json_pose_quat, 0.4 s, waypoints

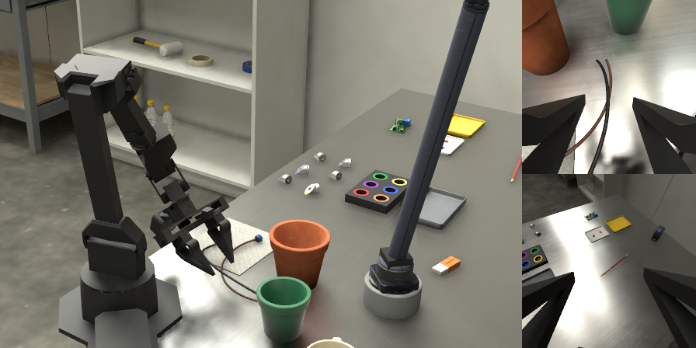R 261 -480 327, 74 9 -66, 22 -97 11, 66. L 109 290 44, -51 -45 -73, -57 82 -10, 45. Camera -1068 473 807, 88 -19 -44, -20 -98 2
{"right": {"position": [0.261, -0.480, 0.327], "rotation": [0.005, 0.903, 0.124, 0.411], "gripper": 0.066}, "left": {"position": [0.109, 0.290, 0.044], "rotation": [0.331, 0.262, -0.894, 0.153], "gripper": 0.045}}

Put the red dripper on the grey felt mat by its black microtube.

{"left": {"position": [0.108, 0.294, 0.055], "rotation": [0.337, 0.267, -0.891, 0.146]}}
